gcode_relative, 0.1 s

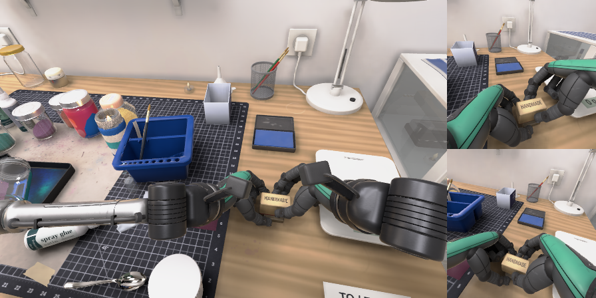R 451 -29 38, -1 50 -86, 100 0 -1, 24, tips 15 27 124, 23 66 125, 6 65 125, -10 40 63, -21 39 57. L 450 -5 11, 0 -64 -77, -100 1 -1, 22, tips 17 -21 124, 15 -71 126, 6 -45 63, -10 -42 56, -22 -42 51. Camera 205 17 414, 70 16 -70, 18 -98 -5

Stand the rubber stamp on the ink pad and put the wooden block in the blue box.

T1 G91 G1 X0.1 Y-1.0 Z6.0 A0.0 B0.0 C0.0 S8.7
T1 M100 (little) 0.0 0.5 -1.1
T2 G91 G1 X0.0 Y0.0 Z0.0 A0.0 B0.0 C0.0 S6.6
